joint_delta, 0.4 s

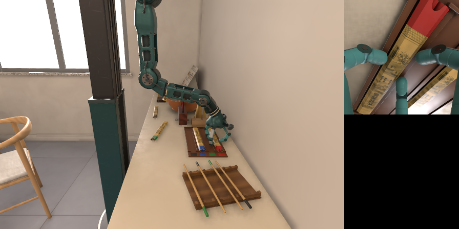R joints 13 -6 85 9 -39 166, 393 -63 9, 1 0 -100, -100 8 -1, 45, tips 0 -31 137, 27 15 136, -27 16 137. Torso joints 833. Base. Camera 107 -855 460, 8 93 -35, 100 -8 1

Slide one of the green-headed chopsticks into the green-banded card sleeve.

R500495528496477505501t500500500i500500500m500500500 B500500500
